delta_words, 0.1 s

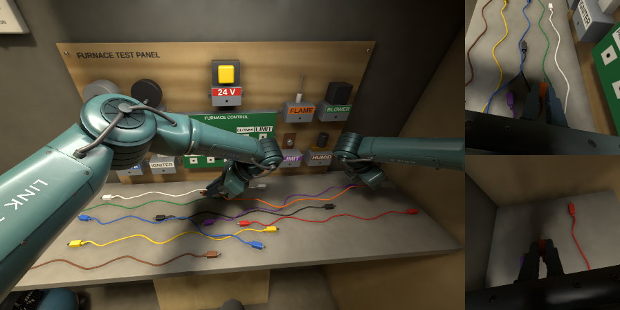R 435 407 425, 68 71 14, 19 1 -98, 12. L -64 399 385, -70 70 11, 15 -1 99, 12. Base. Head 0 35. Camera 480, 0 58 82, 100 0 0

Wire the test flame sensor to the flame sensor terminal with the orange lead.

R left 2 up 43 near 1 tipaway 1 ccw 9 close 12 L right 3 up 39 away 1 cw 8 tipleft 1 close 12 B500500500
